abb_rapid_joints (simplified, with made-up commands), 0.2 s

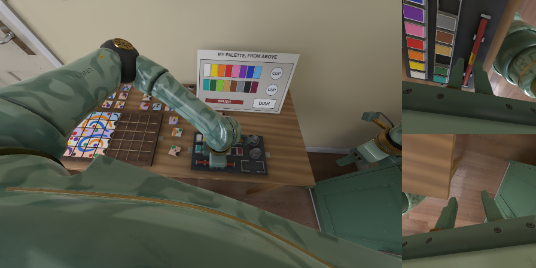R joints 74 71 -88 104 104 -88 21, 420 -398 106, 0 -1 -100, 64 -77 1, 44. L joints 81 15 -113 114 90 -87 58, 299 26 53, 0 0 -100, -96 -27 0, 19. Torso joints 367. Base. Camera 117 19 584, 44 15 -88, 31 -95 0
T_ROB_R: MoveAbsJ [74.3,70.9,-88.1,103.7,103.9,-88.4,20.7], v10, fine, tool0;
T_ROB_R: g_MoveTo 43.9;
T_ROB_L: MoveAbsJ [80.9,14.5,-112.7,114.5,90.5,-87.0,57.7], v10, fine, tool0;
T_ROB_L: g_MoveTo 19.0;
Set_torso [366.5];
Set_base [0.0,0.0,0.0];

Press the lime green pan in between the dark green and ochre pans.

T_ROB_R: MoveAbsJ [74.3,70.8,-88.1,103.8,103.9,-88.5,20.8], v10, fine, tool0;
T_ROB_L: MoveAbsJ [82.4,23.1,-111.8,116.6,89.8,-84.7,57.7], v300, fine, tool0;
T_ROB_L: g_MoveTo 31.5;
Set_base [0.0,0.2,0.0];
